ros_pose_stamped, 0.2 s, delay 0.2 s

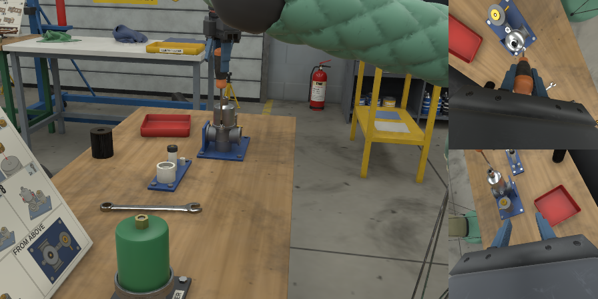R 836 -247 226, -1 66 -75, 100 1 0, 50. L 741 6 252, 0 0 -100, -71 70 0, 29. Camera 399 1098 467, 27 -89 -36, -95 -30 2
right_pose: {position: {x: 0.8363, y: -0.2472, z: 0.2260}, orientation: {x: -0.659, y: -0.664, z: -0.248, w: 0.252}}
right_gripper: {position: 0.0502}
left_pose: {position: {x: 0.7410, y: 0.0060, z: 0.2519}, orientation: {x: -0.386, y: 0.922, z: -0.002, w: 0.001}}
left_gripper: {position: 0.0288}

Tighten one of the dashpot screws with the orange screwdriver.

right_pose: {position: {x: 0.8361, y: -0.2476, z: 0.2261}, orientation: {x: -0.659, y: -0.664, z: -0.248, w: 0.252}}
left_pose: {position: {x: 0.7427, y: 0.0017, z: 0.2504}, orientation: {x: 0.038, y: 0.999, z: 0.001, w: -0.001}}
left_gripper: {position: 0.0000}
